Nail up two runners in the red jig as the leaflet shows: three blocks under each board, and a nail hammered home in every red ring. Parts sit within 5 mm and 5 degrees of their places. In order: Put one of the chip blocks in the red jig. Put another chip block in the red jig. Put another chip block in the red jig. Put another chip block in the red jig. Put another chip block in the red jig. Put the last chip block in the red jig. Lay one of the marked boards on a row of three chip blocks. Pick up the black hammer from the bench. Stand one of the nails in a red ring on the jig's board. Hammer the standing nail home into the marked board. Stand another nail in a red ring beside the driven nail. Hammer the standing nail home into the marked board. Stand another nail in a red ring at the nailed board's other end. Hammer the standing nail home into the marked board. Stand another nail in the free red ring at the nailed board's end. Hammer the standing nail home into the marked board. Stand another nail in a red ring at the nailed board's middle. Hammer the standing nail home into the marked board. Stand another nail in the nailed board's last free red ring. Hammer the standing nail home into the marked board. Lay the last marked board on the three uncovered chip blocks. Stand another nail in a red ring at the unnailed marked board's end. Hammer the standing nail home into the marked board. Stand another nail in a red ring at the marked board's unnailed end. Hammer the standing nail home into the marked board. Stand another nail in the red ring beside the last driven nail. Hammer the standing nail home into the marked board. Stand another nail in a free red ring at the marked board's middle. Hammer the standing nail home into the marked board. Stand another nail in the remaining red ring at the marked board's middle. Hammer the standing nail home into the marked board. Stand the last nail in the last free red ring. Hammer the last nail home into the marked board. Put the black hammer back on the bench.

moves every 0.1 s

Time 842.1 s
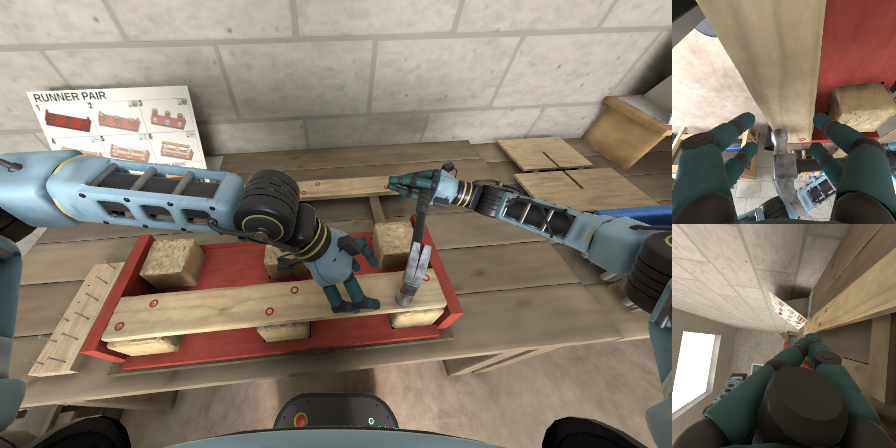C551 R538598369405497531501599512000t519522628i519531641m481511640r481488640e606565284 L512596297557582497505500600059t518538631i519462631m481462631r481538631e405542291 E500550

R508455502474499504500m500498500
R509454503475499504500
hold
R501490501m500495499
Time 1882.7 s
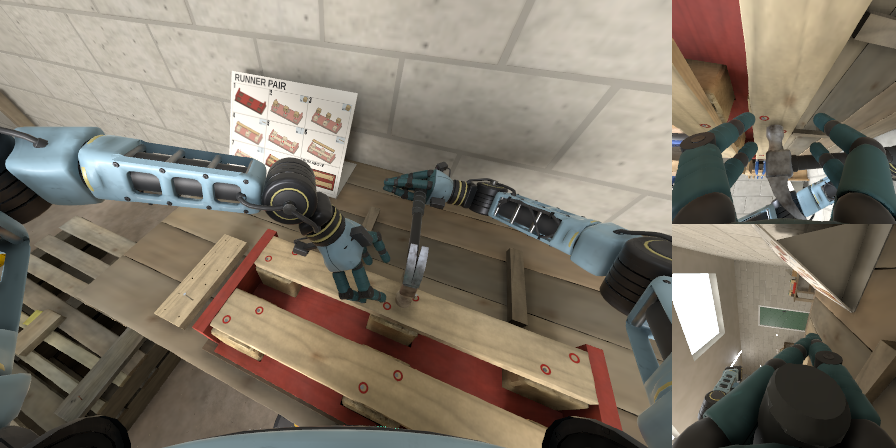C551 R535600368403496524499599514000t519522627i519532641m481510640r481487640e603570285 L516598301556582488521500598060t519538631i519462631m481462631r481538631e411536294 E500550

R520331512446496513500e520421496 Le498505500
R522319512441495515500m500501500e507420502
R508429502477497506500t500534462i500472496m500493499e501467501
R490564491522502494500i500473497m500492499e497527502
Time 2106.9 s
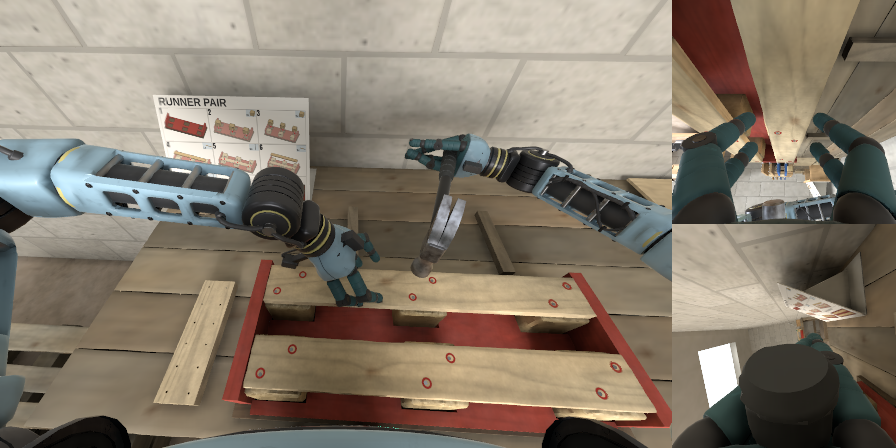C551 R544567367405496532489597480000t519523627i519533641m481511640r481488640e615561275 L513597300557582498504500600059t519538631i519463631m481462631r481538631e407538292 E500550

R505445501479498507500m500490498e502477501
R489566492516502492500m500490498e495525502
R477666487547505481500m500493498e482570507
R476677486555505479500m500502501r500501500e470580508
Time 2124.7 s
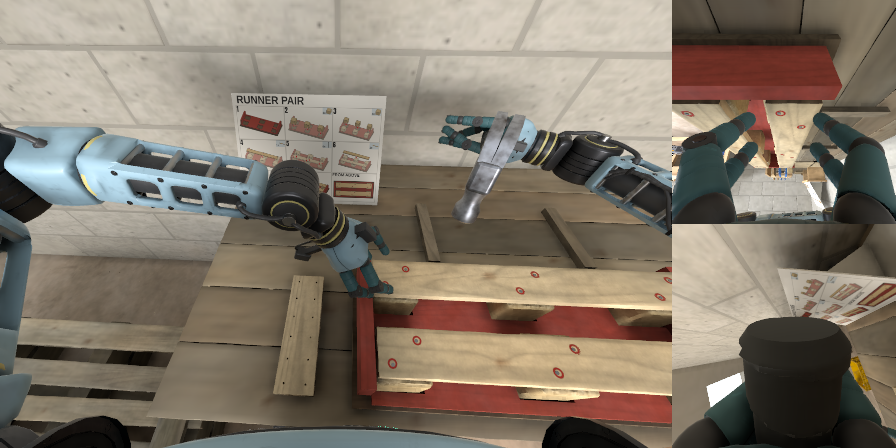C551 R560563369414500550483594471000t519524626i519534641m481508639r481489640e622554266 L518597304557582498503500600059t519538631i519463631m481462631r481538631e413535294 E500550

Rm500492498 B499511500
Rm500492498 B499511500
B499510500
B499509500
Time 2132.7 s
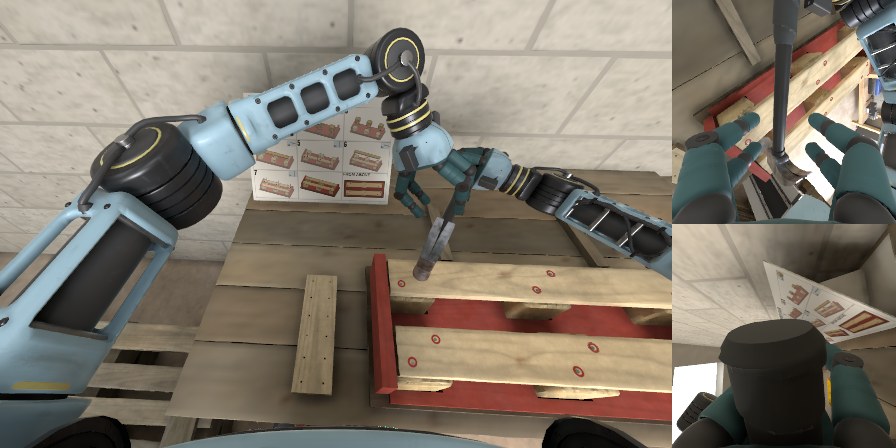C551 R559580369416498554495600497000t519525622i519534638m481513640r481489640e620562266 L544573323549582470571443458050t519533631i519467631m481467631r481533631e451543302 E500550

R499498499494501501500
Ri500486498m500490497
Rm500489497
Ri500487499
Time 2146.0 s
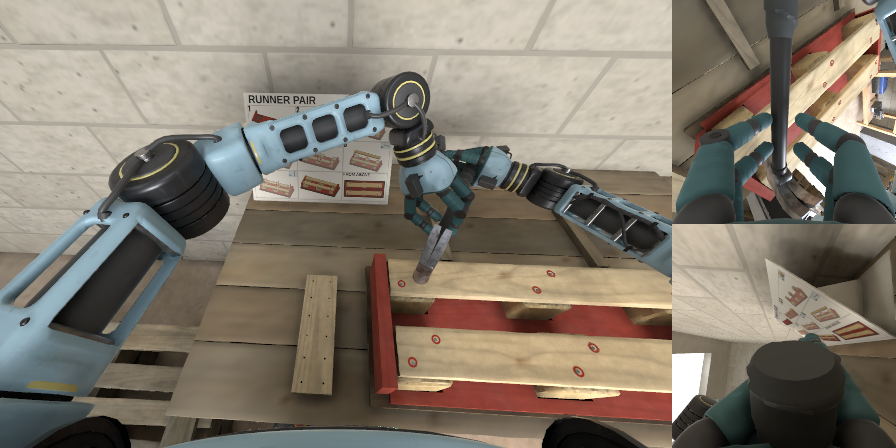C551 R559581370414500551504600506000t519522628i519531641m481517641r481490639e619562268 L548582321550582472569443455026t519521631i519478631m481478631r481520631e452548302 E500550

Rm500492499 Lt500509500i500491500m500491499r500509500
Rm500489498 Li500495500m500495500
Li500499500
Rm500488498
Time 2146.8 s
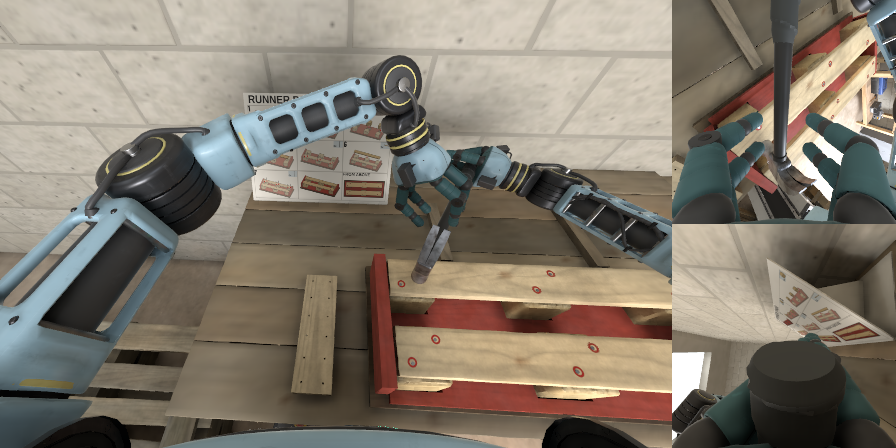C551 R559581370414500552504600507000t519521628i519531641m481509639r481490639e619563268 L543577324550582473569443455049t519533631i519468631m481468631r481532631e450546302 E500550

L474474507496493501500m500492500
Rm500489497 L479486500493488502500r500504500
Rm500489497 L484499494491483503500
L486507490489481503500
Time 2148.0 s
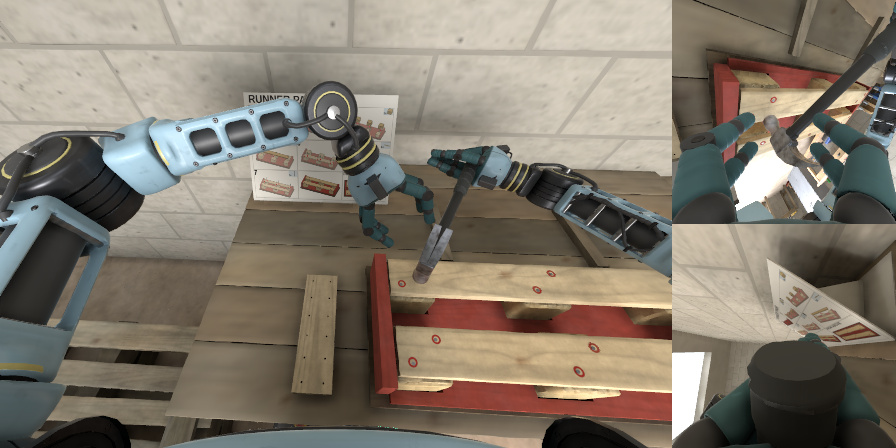C551 R559581370414500552504600507000t519521628i519531641m481512640r481490639e619562268 L528580318559578480580446527059t519538631i519462631m481462631r481538631e426546301 E500550

L486509489489480503500
Rm500489498 L487509490489480504500
L487509490489481504500
L487510490489481504500
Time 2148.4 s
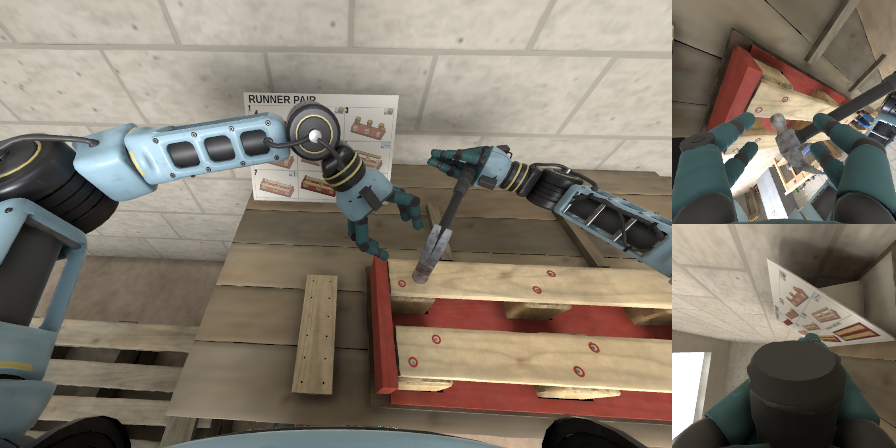C551 R559581370414500552504600507000t519521628i519531641m481513640r481490639e619563268 L524584314560578484572455553059t519538631i519462631m481462631r481538631e419545299 E500550

Rm500488497 L487509489489480503500
L487509489489480503500
L487509489489480503500
L487510490489480503500
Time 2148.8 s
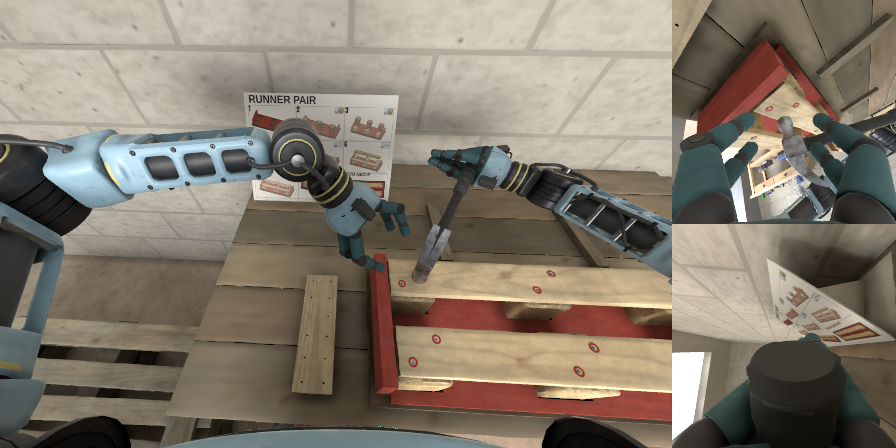C551 R559581370414500552504600507000t519521628i519531641m481509639r481490639e619563268 L520587311561578489558466574059t519538631i519462631m481462631r481538631e413544297 E500550

L487510490489481503500
L487509490489481503500
L487509490489480503500e488492493
L487509490489480503500
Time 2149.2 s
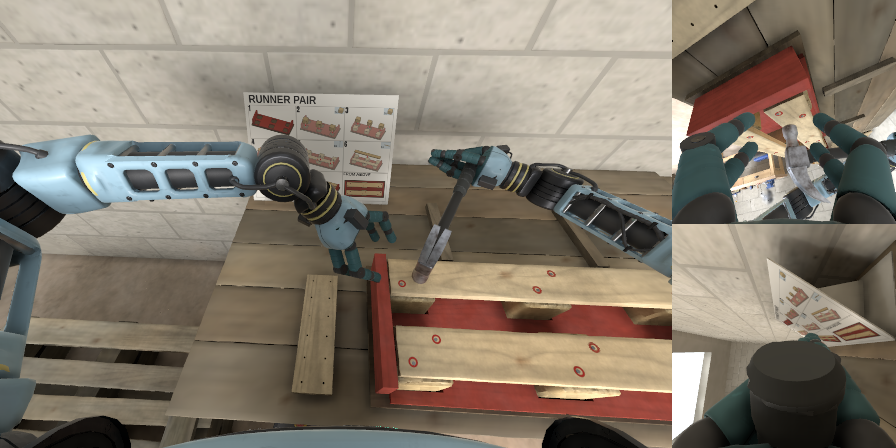C551 R559581370414500552504600507000t519521628i519531641m481509639r481490639e619562268 L516591308561579493538479590059t519538631i519462631m481462631r481538631e409542294 E500550

R497500498495500502500m500493498 L487510490489480504500
R494503498493500503500 L487510489489481504500
R488509498491500504500 L487509490489480504500
R481516499488500507500m500493499e494503510 L487509490489480503500
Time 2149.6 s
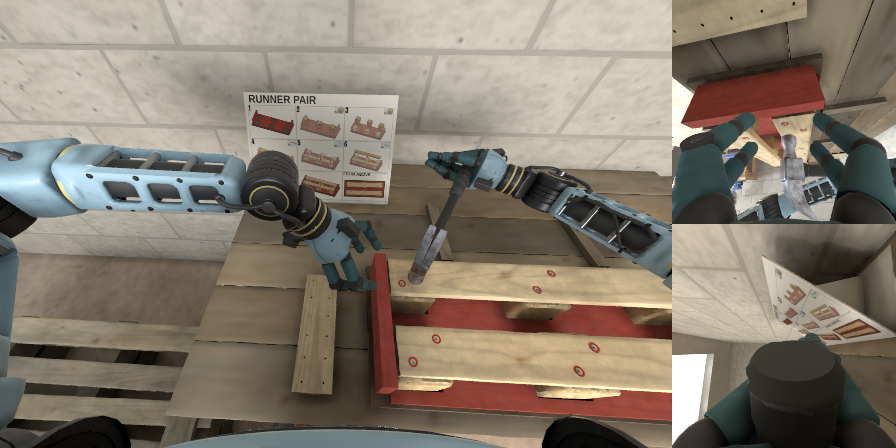C551 R557583370414499551501600504000t519521628i519531641m481509639r481490639e619563269 L512595305559581497516493599059t519538631i519462631m481462631r481538631e405540292 E500550

R478519499487500507500 L488508491491483503500
R485514499489500506500 L492505493494489502500
R492506498492500503500m500491498
Rm500489497
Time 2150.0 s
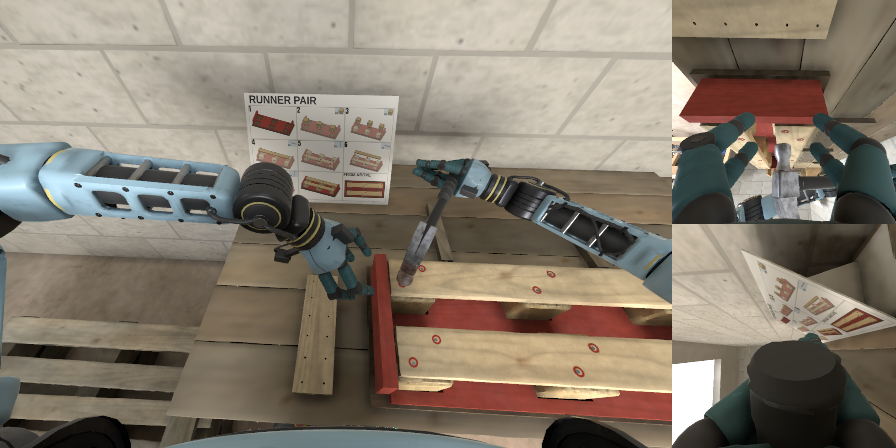C551 R553588370414498551496600497000t519521628i519531641m481513640r481490639e617566271 L510597303558582499503500600059t519538631i519462631m481462631r481538631e404538290 E500550

hold
hold
R497478499495499504500m500490498
R498452500492499509500m500491498
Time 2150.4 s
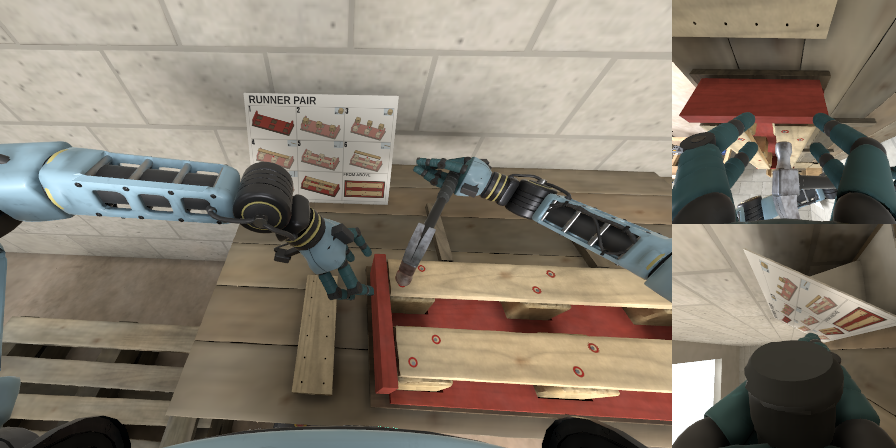C551 R552587370414498551496600497000t519521628i519530641m481511639r481490639e617565271 L510597303557582498503500600059t519538631i519462631m481462631r481538631e404538290 E500550

R506402504477498518500
R513379505465497523500i500443481
R505449501483498510500i500442481
R489558493512501490500i500443481m500489498e495521503
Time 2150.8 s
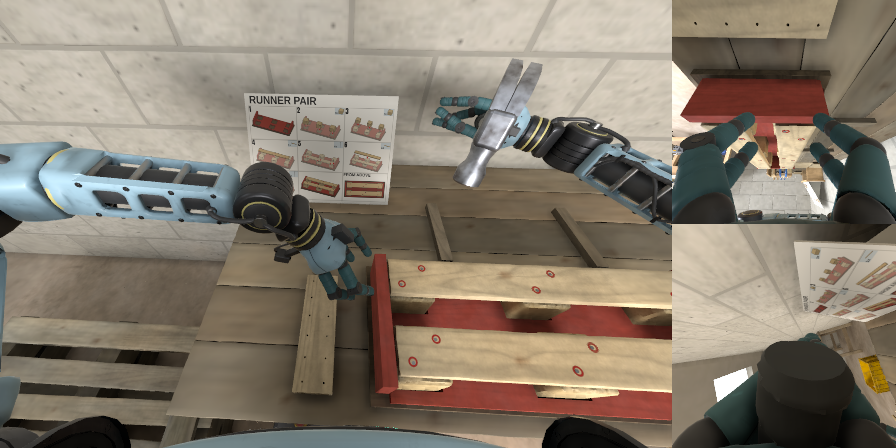C551 R555559372413494550480595476000t519522628i519531641m481505638r481490639e620555270 L510597304558582499503500600059t519538631i519462631m481462631r481538631e404539291 E500550

R477646490538504475500i500442481e483559510
R476657489543506472500i500443481m500499500e475569512
R490561494516503490500i500442481m500501500e491526503
R506441500480499510500i500443481e512469493
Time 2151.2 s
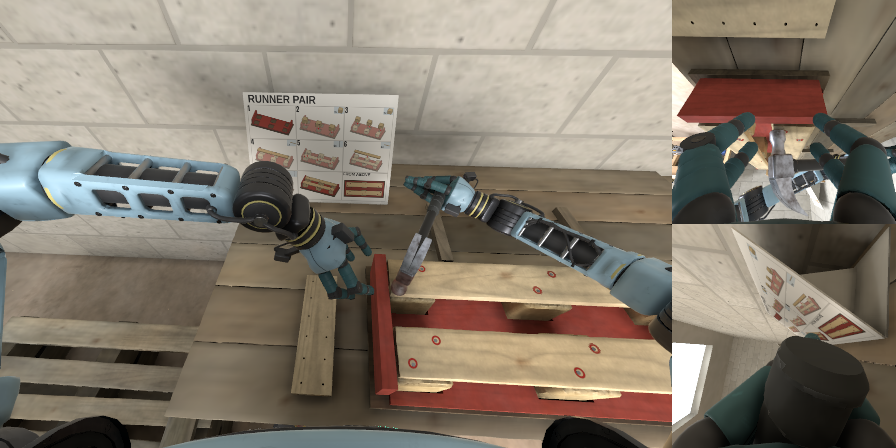C551 R549596369414494550500599512000t519521628i519531641m481505639r481489639e613573272 L510597303557582498503500600059t519538631i519462631m481462631r481538631e403538290 E500550

R520353506457497525500i500442481m500504501r500500501e522434490
R522343506453496528500i500443481m500505501r500501500e515435494
R508437500477498512500i500454488m500497499e505474498
R491557494512502490500i500453488e495523504
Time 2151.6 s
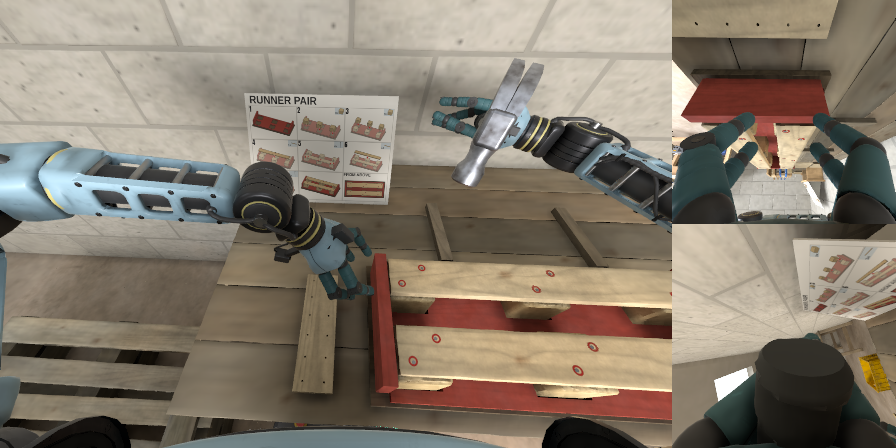C551 R554558372413494550480595475000t519522628i519531641m481514640r481490640e620554271 L510597304558582499503500600059t519538631i519462631m481462631r481538631e404538291 E500550

R478647490539505474500i500450486m500497499e484561509
R476657488545506472500i500447485m500498499e475571510
R490560493517503489500i500445483m500499500e491527503
R506440501481499510500i500443482m500494499e511472494
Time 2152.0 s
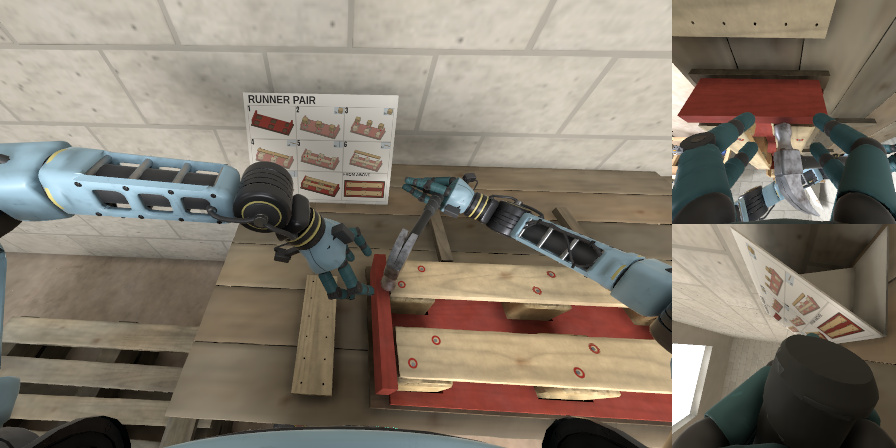C551 R548596369414494551500599512000t519522628i519531641m481513640r481489640e614573271 L510597303557582498503500600059t519538631i519462631m481462631r481538631e403538290 E500550

R520352507457496525500i500442481m500497499e521435492
R523343507454496528500e515435494
R509436500478498513500i500451486m500489499e505474498
R491556493513502491500i500448485m500489498e496520502
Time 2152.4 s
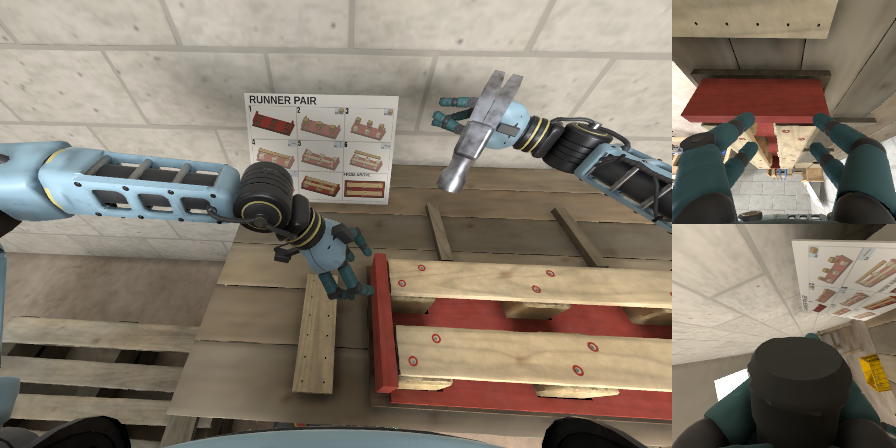C551 R554559372413494550479595475000t519522628i519531641m481513640r481490640e620554270 L510597304558582499503500600059t519538631i519462631m481462631r481538631e404538291 E500550

R477646490539504474500i500446483m500492499
R476656489545505472500i500444482m500497499
R490559494517503489500i500443481m500501500
R506440500481500510500i500442481m500498500e512471493
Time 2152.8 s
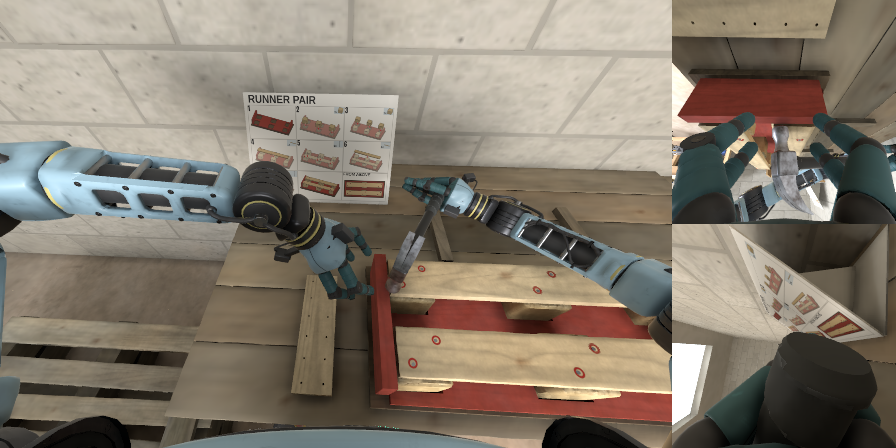C551 R548597369414494551500599512000t519522628i519531641m481509639r481489640e613573271 L510597303557582498503500600059t519538631i519462631m481462631r481538631e403538290 E500550

R521351506457497525500m500501500e523433489
R523341507454496528500e515434495
R509436501478498513500i500461492m500492499e505474497
R490556494513501490500i500459491m500490498e495521503
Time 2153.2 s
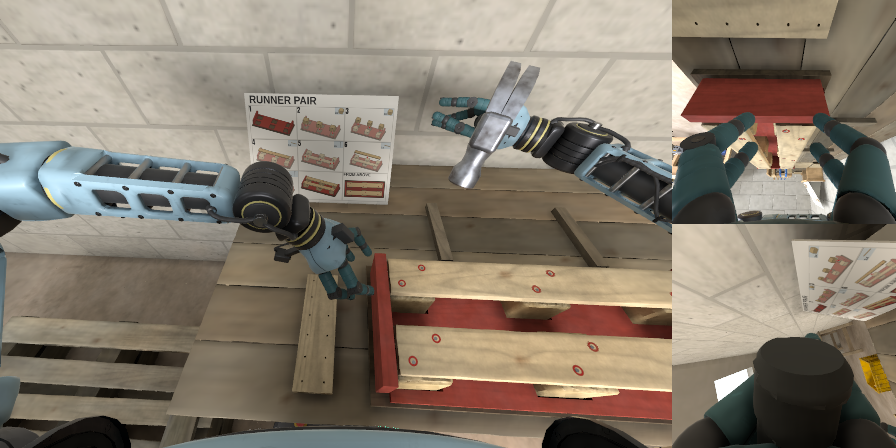C551 R554559372414494550479595475000t519522627i519532641m481514640r481490640e620554270 L510597304558582499503500600059t519538631i519462631m481462631r481538631e404538291 E500550

R477647489539504474500i500456490e484560509
R476655488545505472500i500453489m500497499e475570511
R490559493517503489500i500449487e491527503
R506453500484500508500i500448486e510476494
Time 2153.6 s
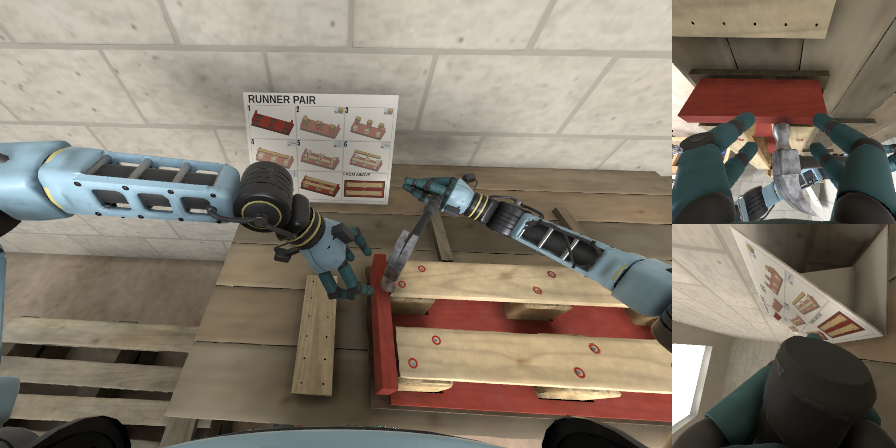C551 R548597369414494551500599512000t519523627i519532641m481510639r481489640e614573271 L510597303557582498503500600059t519538631i519462631m481462631r481538631e404538290 E500550

R514429502475499512500i500445484
R512471502482499506500i500443483
R505506501491500501500i500443482m500492499
R502511502i500442482
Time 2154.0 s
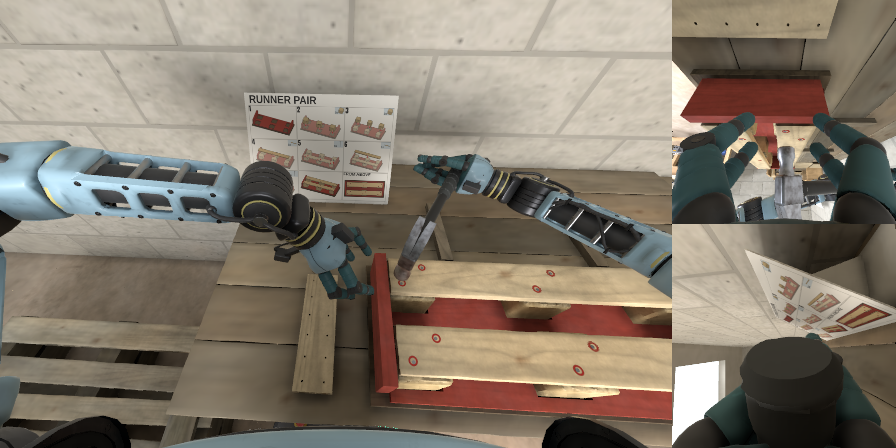C551 R552585371414498551494600494000t519522627i519531641m481515640r481490640e618564271 L510597304557582499503500600059t519538631i519462631m481462631r481538631e404538291 E500550

R499502500m500492499
R499498498495500501500i500442481
R498497497493500501500i500441480m500489498
R499497498492500502500t499533463i500442481m500490498
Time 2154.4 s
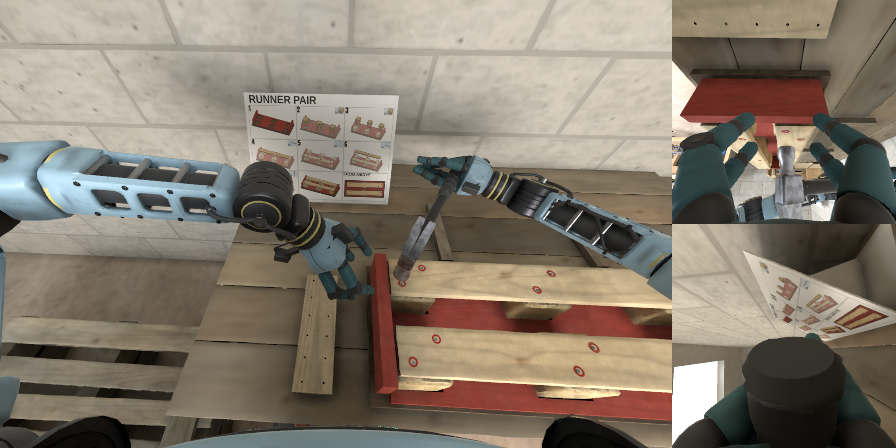C551 R552586370414498551494600494000t519522628i519531641m481516640r481490640e618565271 L510597303557582498503500600059t519538631i519462631m481462631r481538631e404538290 E500550

Rm500489498
Ri500442481m500491499
hold
R498496498495500502500m500489498
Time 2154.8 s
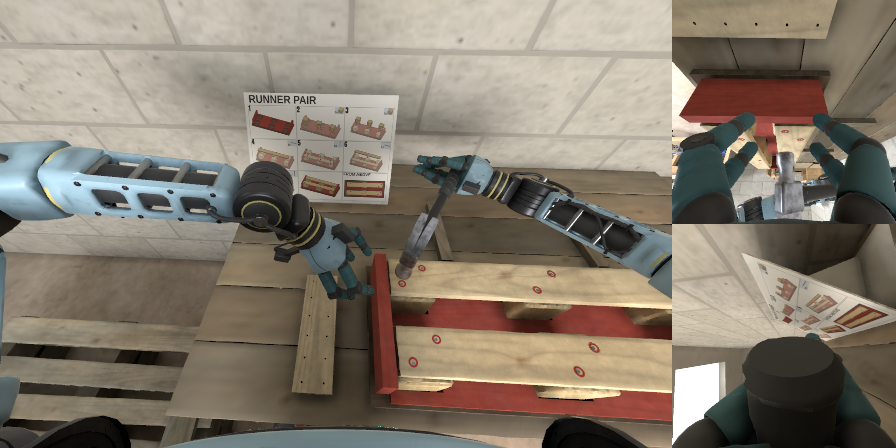C551 R552586370414498551493599492000t518522628i519531641m481517641r481490640e618564271 L510597303557582498503500600059t519538631i519462631m481462631r481538631e404538290 E500550

R496482496496499504500m500487498
R495459496494499508500
R503410501479498517500t500534463m500486497
R511383504466497522500e507456498
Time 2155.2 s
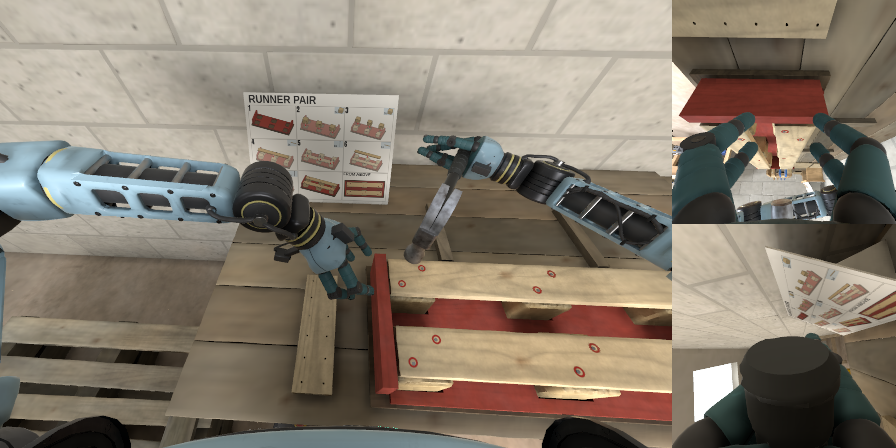C551 R553568371414493551483597483000t518522628i519531641m481515641r481490639e619561269 L510597303557582498503500600059t519538631i519462631m481462631r481538631e404538290 E500550

R504451500483499510500e503480499
R489559493512502490500t500534463m500484496e494523506
R477647490538504475500m500488497e482562512
R477657489543504472500m500501500e473572515
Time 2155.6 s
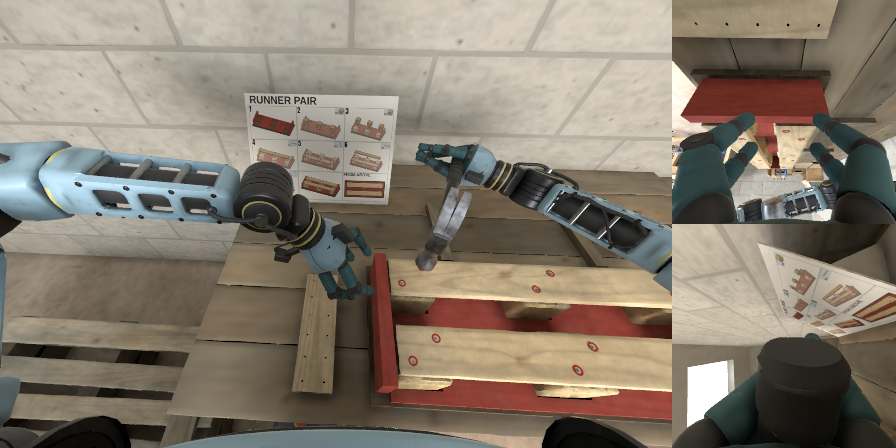C551 R550586370414494550493600501000t518522628i519531641m481505639r481489640e618563271 L510597304557582499503500600059t519538631i519462631m481462631r481538631e404538291 E500550

R491561494516503489500m500506501e490528506
R506441500480500510500e512471494
R520353506457497525500m500504501e522435491
R523343505453496528500e516434493
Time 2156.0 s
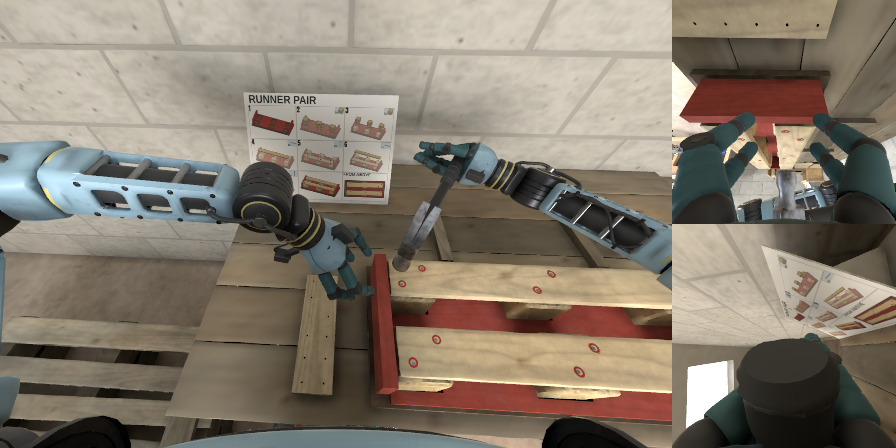C551 R552569371414493550484598486000t518521628i519530641m481517640r481490640e618563270 L510597303558582498503500600059t519538631i519462631m481462631r481538631e404538290 E500550

R509438500478498513500e505474498
R491556494512502491500m500493499e495521504
R477647491539504474500m500494499e482561512
R476656489544505472500m500498500e474570513
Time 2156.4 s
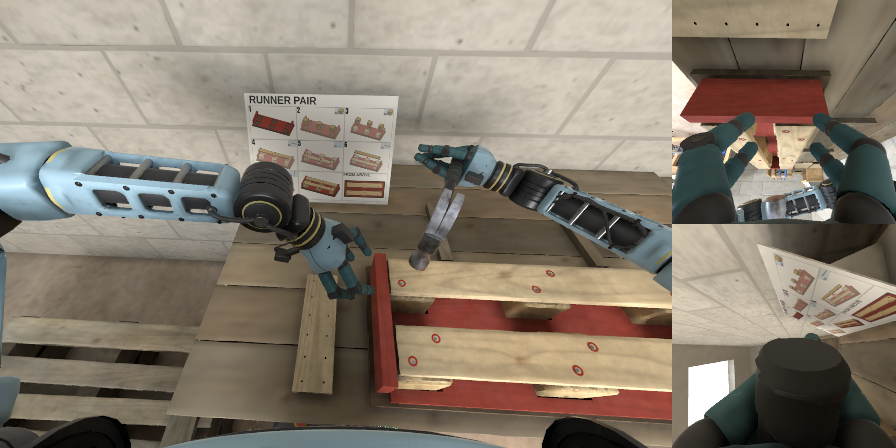C551 R550587370414494550493600500000t518521628i519530641m481513640r481490640e618563271 L510597304557582498503500600059t519538631i519462631m481462631r481538631e404538291 E500550

R490560494516503489500e490528505
R507440500481499510500m500496499e511473495
R521353507457497525500m500499500e522435490
R523344508454496528500m500498499e515435495
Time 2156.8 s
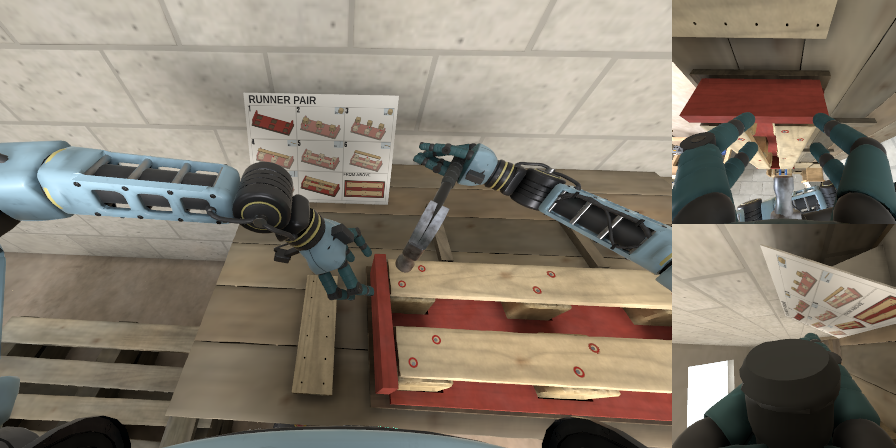C551 R552570371414493550483597485000t518521628i519530641m481519641r481490639e618563270 L510597303557582498503500600059t519538631i519462631m481462631r481538631e404538290 E500550

R509438503478498512500e504474500
R491556496513501490500m500491498e494522505 L499500500
R477646492539504474500e482561511
R476655489544505472500t501534463m500498500e473572514
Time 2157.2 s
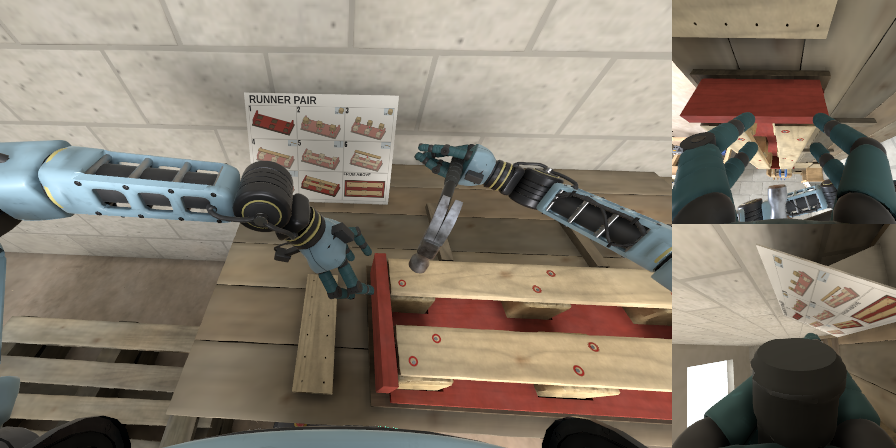C551 R550587370413494550494600500000t518521628i519530641m481512640r481490639e618563271 L510597304557582498503500600059t519538631i519462631m481462631r481538631e404538291 E500550

R490559494516503489500m500498500e490527504
R507440500481500511500m500497500e512472493
R521352504457497525500m500499500e524434487
R524343502454496528500t500534463m500499500e518435489
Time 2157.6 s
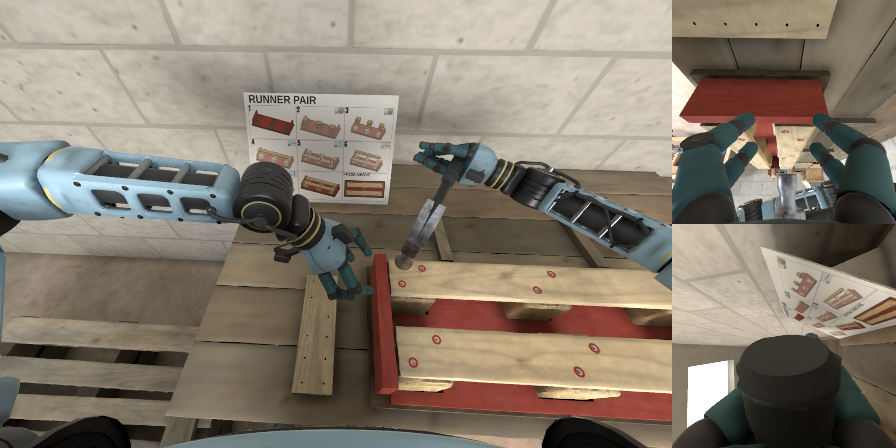C551 R552570371414493550484598485000t519521628i519530641m481518641r481490639e618563270 L510597303558582498503500600059t519538631i519462631m481462631r481538631e404538290 E500550

R510437497478499512500i500458491m500491499e507473495
R491556493512502491500i500455489m500491498e496521502
R477646490538504475500i500453488m500493498e483559512
R476656489544504472500i500449487m500497499e474570514
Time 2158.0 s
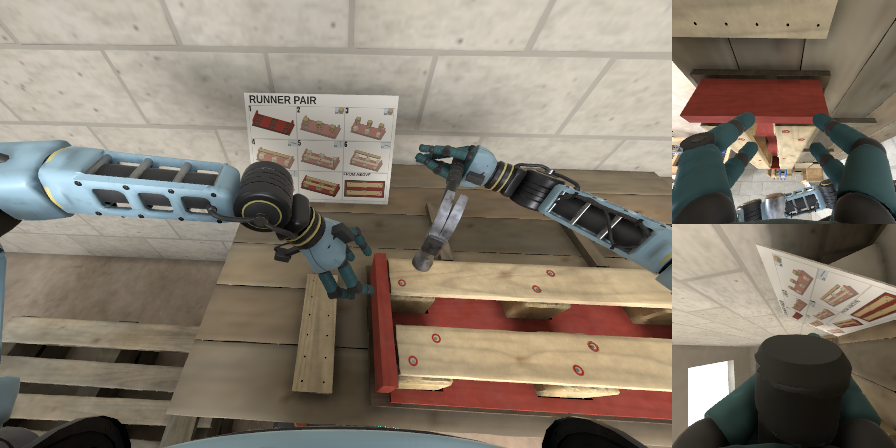C551 R550587369414494550493600500000t519522627i519532641m481512640r481490639e618563270 L510597304557582498503500600059t519538631i519462631m481462631r481538631e404538291 E500550

R490559494517503489500i500447486m500501500e490527505
R505453499484500508500i500444484m500498500e509479496
R512429503475499512500t499533464i500443483e514465495
R510471502482500505500i500441481m500499500e506482499
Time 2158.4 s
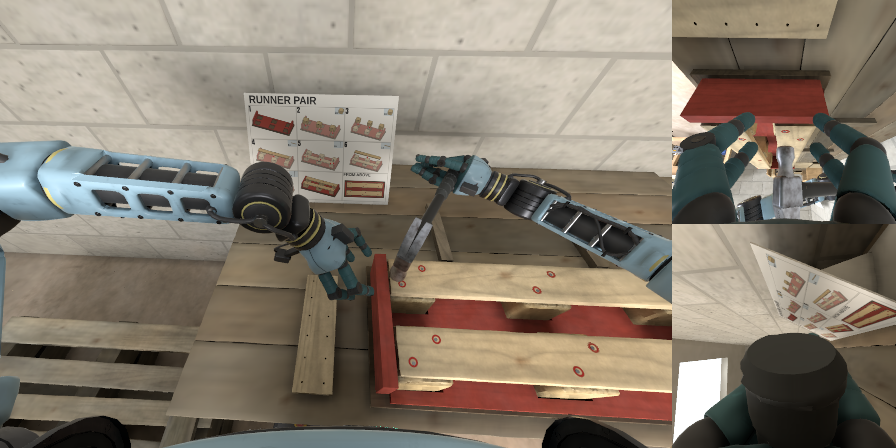C551 R551583369414495551491599495000t519522628i519531641m481516640r481490639e618565270 L510597303558582499503500600059t519538631i519462631m481462631r481538631e404538291 E500550

R505507502e498498506
Re498501504
Rm500495499
Rm500494499
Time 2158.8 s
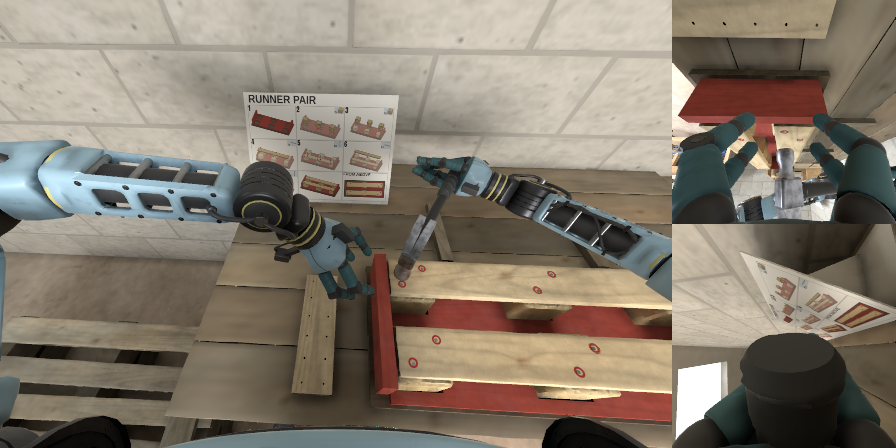C551 R552586370414497551492599492000t518522628i519531641m481517640r481490639e617565270 L510597303557582498503500600059t519538631i519462631m481462631r481538631e404538290 E500550

Rm500493499
R498498498495499501500m500492499
R492499500495497501500m500491499
R484499502496494502500m500490499
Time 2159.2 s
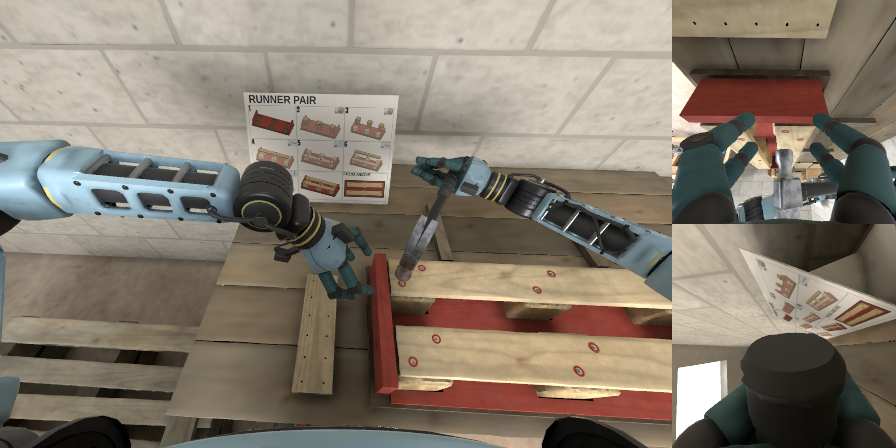C551 R551586370413497550492599492000t518522628i519531641m481518641r481490639e617565271 L510597303557582498503500600059t519538631i519462631m481462631r481538631e404538290 E500550

R472499505496489502500m500488498
R463499507496485502500m500486498e474504535
R469498505496488501500t500533464m500486497e478502530
R482498502m500485497e488498516
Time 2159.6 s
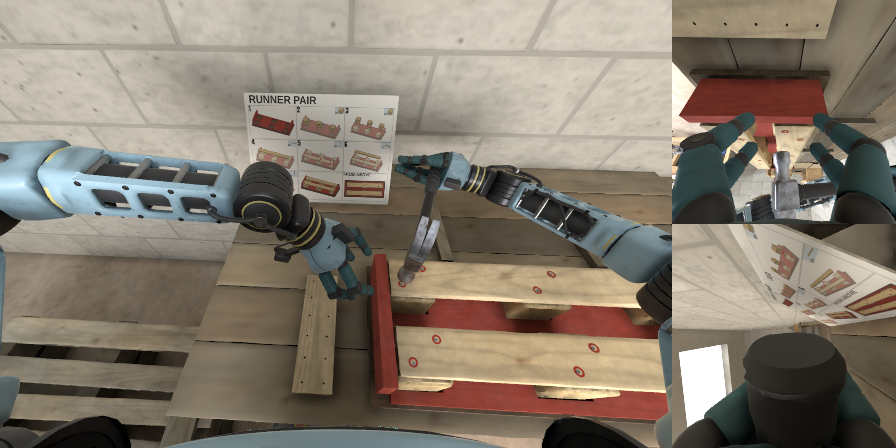C551 R541587372407496536492599492000t518522628i519531641m481513640r481490639e610567280 L510597303557582498503500600059t519538631i519462631m481462631r481538631e404538290 E500550

Rm500485497e496497506
Rm500485496
Rm500486497
hold
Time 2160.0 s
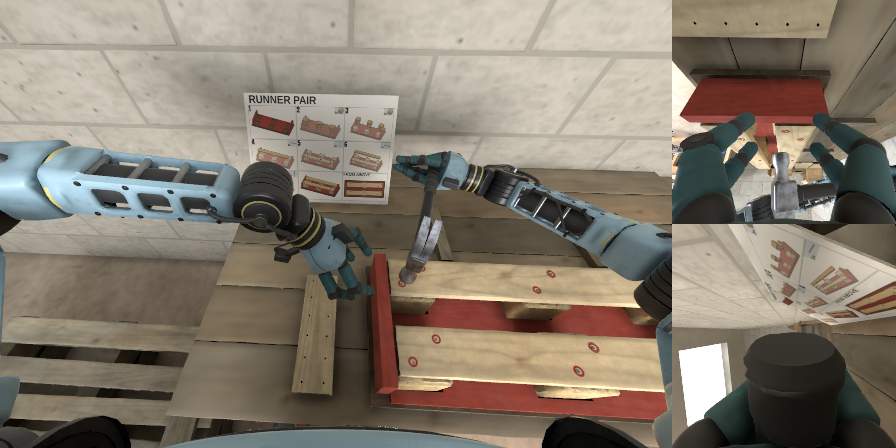C551 R540587372407495536492599493000t519522628i519531641m481510640r481490639e609567281 L510597303557582498503500600059t519538631i519462631m481462631r481538631e404538290 E500550

Rm500488497
R499498499m500486496
R500498499
R500498499495500499500
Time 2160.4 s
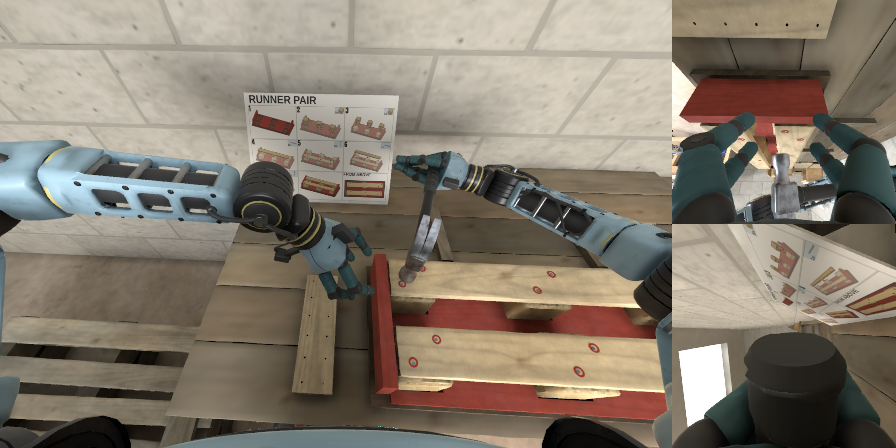C551 R540587372407495536492599492000t519522628i519531641m481507639r481490639e610567281 L510597303557582498503500600059t519538631i519462631m481462631r481538631e404538290 E500550

Rm500491497
Rm500493498
hold
Rm500492498
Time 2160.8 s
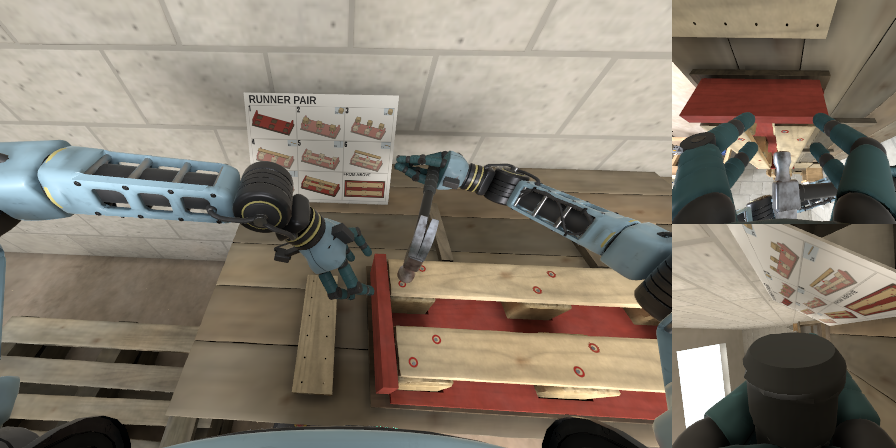C551 R540587372407496536493599492000t519522628i519531641m481507639r481490639e610566281 L510597303557582498503500600059t519538631i519462631m481462631r481538631e404538290 E500550

R498489498495499501500m500492498
R496473497495499503500m500493498
R501430501483498508500m500493498
R511372507462496516500e508444501
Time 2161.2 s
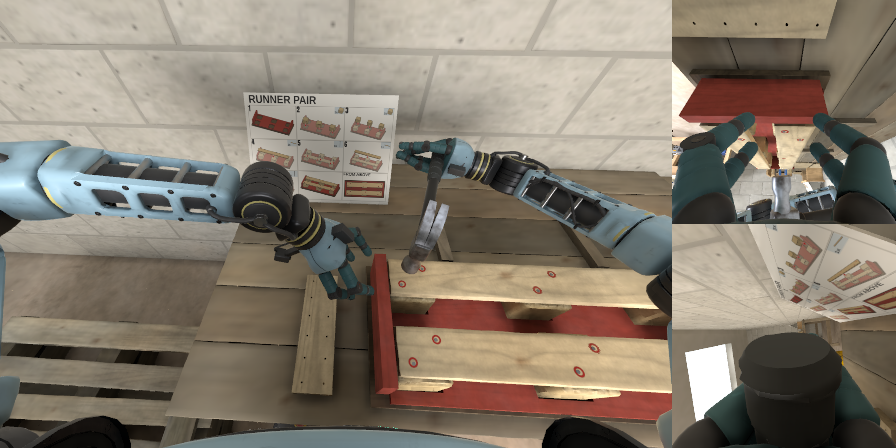C551 R540573372406494535488598485000t519522628i519531641m481510639r481490639e611563280 L510597303557582498503500600059t519538631i519462631m481462631r481538631e404538290 E500550

R511396505466497513500t500534463m500490498e505455501
R497505496498500499500m500490498e499501501
R481626488534504484500e487557504
R473691486557506476500m500499500e466590510
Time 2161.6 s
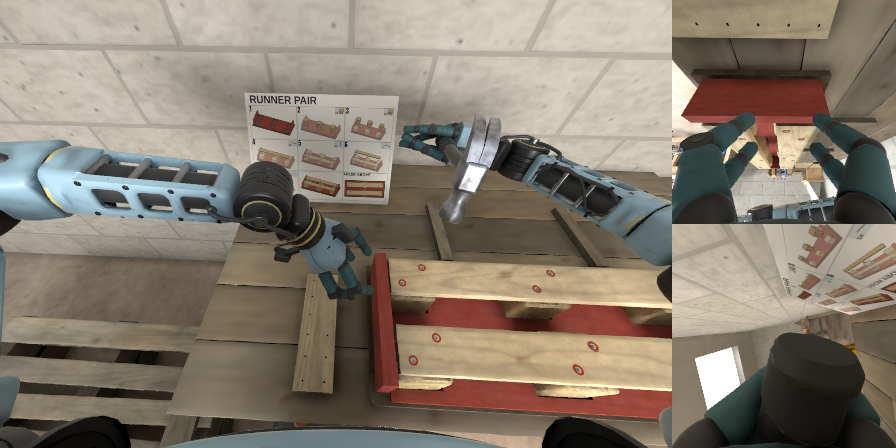C551 R539578373406494534490599490000t519522628i519531641m481503638r481489640e611560282 L510597304557582499503500600059t519538631i519462631m481462631r481538631e404538291 E500550

R481633489541505483500m500506501e473565505
R499499497498501500500e502498499
R516375505460497514500m500504501e526438496
R526311510441495523500e524412497 Le499501500
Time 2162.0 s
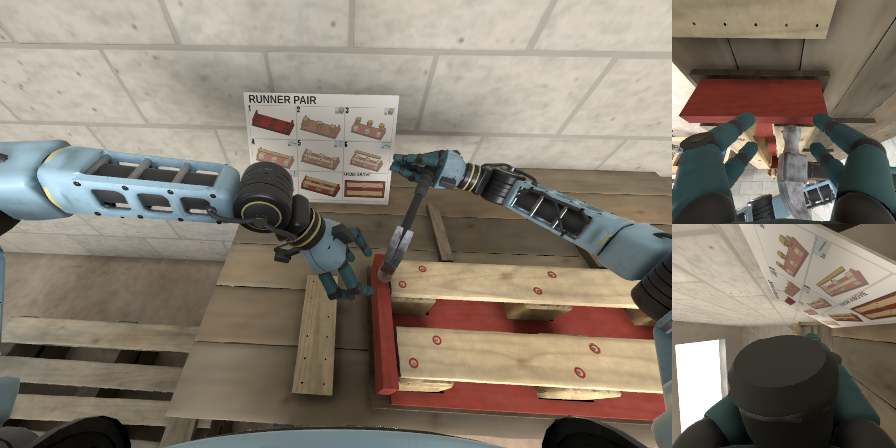C551 R539577373407494535490599490000t519521628i519530641m481521641r481489640e609567281 L510597303558582498503500600059t519538631i519462631m481462631r481538631e404538290 E500550

R518368505456496517500t500534463i500447484e511441500
R499499496496499500500i500449486e499500502
R481624489536503484500i500447485m500490498e487557503
R473689486558505476500i500445483m500497499e467591508
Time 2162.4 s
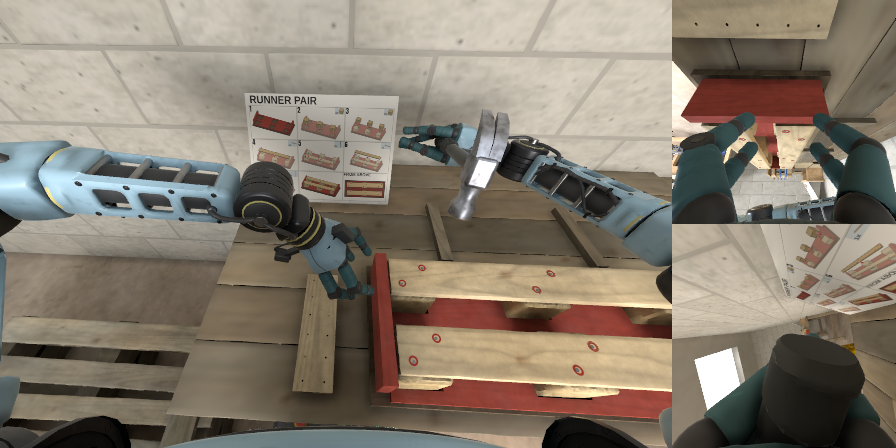C551 R539579373406495534491599490000t519522628i519531641m481509640r481489640e611560281 L510597304558582498503500600059t519538631i519462631m481462631r481538631e404538291 E500550

R481631487542505483500i500443482e473564506
R498500496499502500500i500442481e502500499
R514375506461498514500e526439495
R523311511442496522500e525412497
